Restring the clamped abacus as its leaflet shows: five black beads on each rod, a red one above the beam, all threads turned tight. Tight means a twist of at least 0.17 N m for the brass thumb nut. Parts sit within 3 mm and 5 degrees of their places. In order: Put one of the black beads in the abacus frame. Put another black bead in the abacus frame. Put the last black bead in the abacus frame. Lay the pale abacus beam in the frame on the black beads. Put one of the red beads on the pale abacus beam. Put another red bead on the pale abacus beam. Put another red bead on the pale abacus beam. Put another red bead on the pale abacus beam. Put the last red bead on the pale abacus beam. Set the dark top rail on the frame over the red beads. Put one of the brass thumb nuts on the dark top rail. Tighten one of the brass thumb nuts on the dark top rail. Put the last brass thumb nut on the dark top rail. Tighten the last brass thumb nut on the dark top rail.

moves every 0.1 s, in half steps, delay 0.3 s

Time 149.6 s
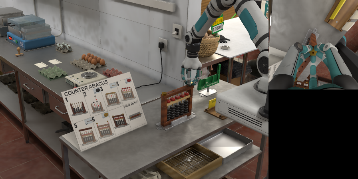C525 R578698704500600500521500402019t500483646i517495645m510514645r489515645l483495646e608566635

R503496499501606498500t500510494i487505492m492490493r508488492l515503491
R503496499501606498500t500511494i485506491m491488492r509486491l517503490
R503496499500606500500t500512493i484506490m490487491r510485490l519504489
R503496499500604500500l518503489
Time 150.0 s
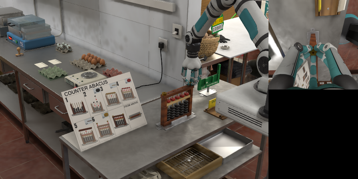C525 R578698704500600500458500409019t500483646i516494646m510513645r489515646l483496646e608566635

R503496499500604500500r510486490
R503496499500606500500
R503496499500606500500
R503496499500606500500
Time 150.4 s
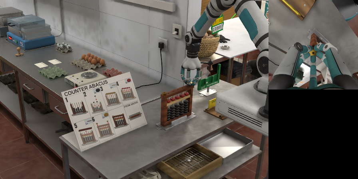C525 R578698704501600500406500465019t500484645i516495645m510513645r489515645l483496646e608566635

R503496499500606500500
R503496499500606500500
R503496499500606500500m489488491l518502490
R503496499500604500500
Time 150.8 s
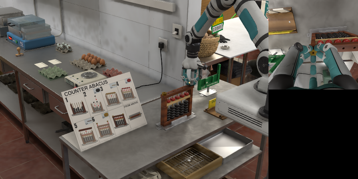C525 R578698704500600499409500542018t500484645i516495645m511513645r490515645l483496646e608566635

R503496499500604500500
R504496498501606498500
R504496498501606498500
R504496498500606500500
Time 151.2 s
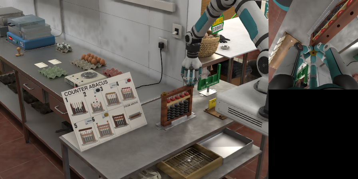C525 R577698704500600499466501594018t500483645i516495645m510513645r489515645l483495646e608566635

R506496499500606500500
R506496499500606500500
R504496498500604500500
R504496498500604500500
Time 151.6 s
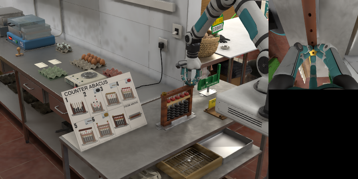C525 R577698704500600500543500590018t500483645i517495646m510513645r490514645l484495646e608566635

R504496498500606500500
R504496498500606500500
R504496498500606500500
R504498498500606500500
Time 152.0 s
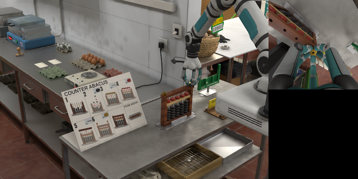C525 R577698704500600500594500534018t500483646i517495646m510513645r489514645l483495646e608566635

R504498498500606500500t500508496i489505494m493493495r506491494l512502494
R504496498500606500500t500502499i497501499m498498499r502498499l503500499
R504496498500592500500t500499500i501500500m501500500r500501500l500500499
R504498498500552500500i501500500m501501500l500500499
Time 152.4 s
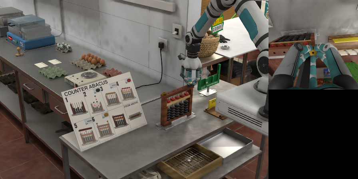C525 R577698704500600500590500456018t500483646i516495645m510513645r489514645l483495646e608566635

R501498498t500500499r500500499l500500499
R501498498500502500500t500500499i501500499m500501499r499501499
Rt500497500i503499500m502503500r498503500l498499500
Rt500497500i504499500l497499500
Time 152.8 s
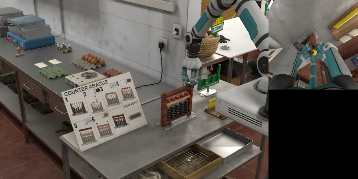C525 R578698704500600500556500417022t500481646i518494646m511514646r488516646l481494646e608566634

R503498499500486500500i502499500r499501500
R503498499500448500500t500498500i502500500m501502500r500501500l498499500
R501498498500412500500m501502501r499501501
R501498498500398500500i502500501m501502501l499499500
